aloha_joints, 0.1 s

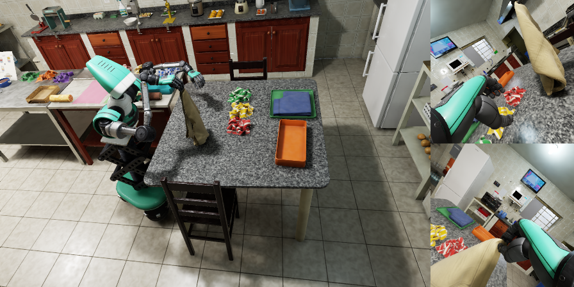R joints 99 21 -40 112 33 -105 46, 537 -44 1224, 54 7 -84, 83 11 54, 0, tips 15 46 121, 16 63 126, 3 59 125, -12 54 122, -28 56 109. L joints 73 86 -52 103 135 -43 -49, 557 304 1013, 36 -37 -85, -58 63 -52, 54, tips 15 -12 125, 21 -81 125, 4 -81 125, -13 -82 122, -28 -84 109. Torso joints 173. Base. Camera 1044 -1476 2109, -18 72 -68, 98 12 -13
[1.267, 1.510, -0.909, 1.793, 2.356, -0.744, -0.861, 0.56, 0.015, -0.012, 0.125, 0.021, -0.081, 0.125, 0.004, -0.081, 0.125, -0.013, -0.082, 0.122, -0.028, -0.084, 0.109, 1.729, 0.363, -0.695, 1.962, 0.583, -1.834, 0.807, 0.00, 0.015, 0.046, 0.121, 0.016, 0.063, 0.126, 0.003, 0.059, 0.125, -0.012, 0.054, 0.122, -0.028, 0.056, 0.109, 0.173, 0.000, 0.000, 0.000]

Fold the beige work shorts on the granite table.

[1.253, 1.507, -0.905, 1.780, 2.441, -0.772, -0.946, 0.58, 0.015, -0.011, 0.125, 0.021, -0.082, 0.125, 0.004, -0.083, 0.125, -0.013, -0.083, 0.122, -0.028, -0.085, 0.109, 1.782, 0.363, -0.667, 1.932, 0.591, -1.827, 0.776, 0.00, 0.020, 0.073, 0.106, 0.020, 0.039, 0.116, 0.005, 0.050, 0.121, -0.012, 0.055, 0.122, -0.028, 0.057, 0.109, 0.173, 0.000, 0.000, 0.000]
